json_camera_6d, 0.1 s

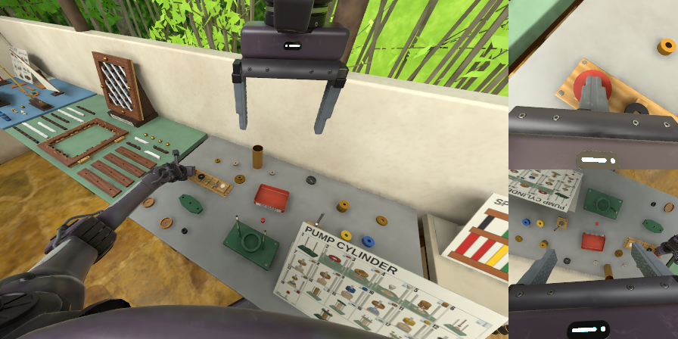R 43 -75 272, 0 67 74, -99 -8 7, 110. L -347 3 913, -2 -5 100, 100 -1 2, 0. Base. Camera 710, 0 -67 -74
{"right": {"position": [0.043, -0.075, 0.272], "rotation": [-0.103, 0.735, -0.670, -0.995, -0.076, 0.070], "gripper": 0.110}, "left": {"position": [-0.347, 0.003, 0.913], "rotation": [-0.014, -0.998, -0.053, 1.000, -0.015, 0.017], "gripper": 0.000}, "base": [0.000, 0.000, 0.000]}

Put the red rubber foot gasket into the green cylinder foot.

{"right": {"position": [0.043, -0.075, 0.272], "rotation": [-0.103, 0.735, -0.671, -0.995, -0.076, 0.070], "gripper": 0.110}, "left": {"position": [-0.346, 0.003, 0.911], "rotation": [-0.014, -0.998, -0.054, 1.000, -0.015, 0.016], "gripper": 0.000}, "base": [0.000, 0.000, 0.000]}
